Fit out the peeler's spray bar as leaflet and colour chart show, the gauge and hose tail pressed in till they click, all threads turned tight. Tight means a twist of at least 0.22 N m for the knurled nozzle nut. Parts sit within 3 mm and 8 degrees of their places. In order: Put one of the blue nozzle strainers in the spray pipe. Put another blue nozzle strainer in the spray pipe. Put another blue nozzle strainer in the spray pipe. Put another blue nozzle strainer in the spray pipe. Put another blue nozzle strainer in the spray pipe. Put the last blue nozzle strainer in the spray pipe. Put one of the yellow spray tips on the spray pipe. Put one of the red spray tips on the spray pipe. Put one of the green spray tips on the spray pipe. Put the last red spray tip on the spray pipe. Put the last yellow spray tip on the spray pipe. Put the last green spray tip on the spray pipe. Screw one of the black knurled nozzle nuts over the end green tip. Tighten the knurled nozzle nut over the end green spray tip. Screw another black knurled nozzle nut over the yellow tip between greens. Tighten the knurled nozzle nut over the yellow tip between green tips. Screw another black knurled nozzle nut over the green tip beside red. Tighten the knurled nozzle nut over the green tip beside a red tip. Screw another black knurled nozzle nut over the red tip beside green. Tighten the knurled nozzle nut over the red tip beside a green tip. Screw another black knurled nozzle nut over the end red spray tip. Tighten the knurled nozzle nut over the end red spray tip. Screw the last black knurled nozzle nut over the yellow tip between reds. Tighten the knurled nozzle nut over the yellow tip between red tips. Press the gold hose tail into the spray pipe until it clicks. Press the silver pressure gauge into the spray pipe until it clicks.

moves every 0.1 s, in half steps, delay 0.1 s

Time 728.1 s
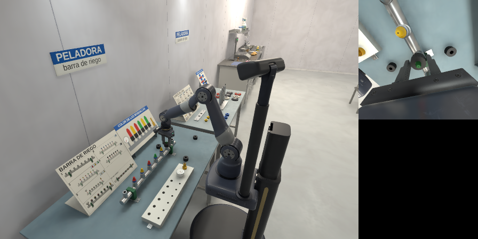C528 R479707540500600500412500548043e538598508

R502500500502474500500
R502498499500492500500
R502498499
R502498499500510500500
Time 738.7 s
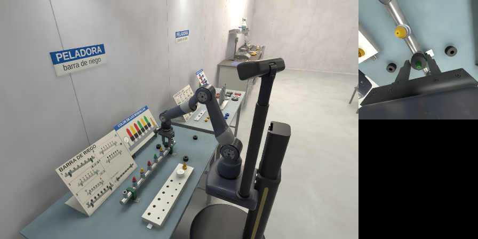C528 R479708540500600500413500550044e538598508

R500498500502416500500
R502498500502448500484
R502500500500474500500
hold
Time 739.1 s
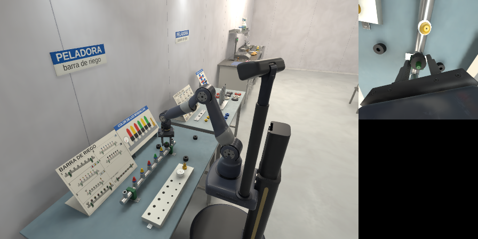C528 R478708541500600500400500496037e538598508

hold
R502500500500510500500
R502500500500550500500
R502500500500594500490
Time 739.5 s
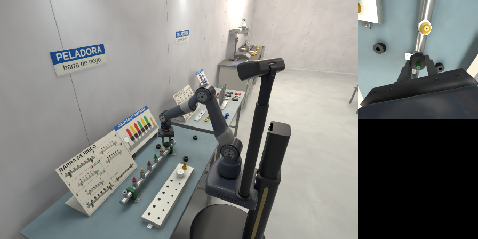C528 R478708541500600500400500503036e538598508

R502500500498616500500
R502500500498618500500
R502500500498622500500
R502500500498622500500
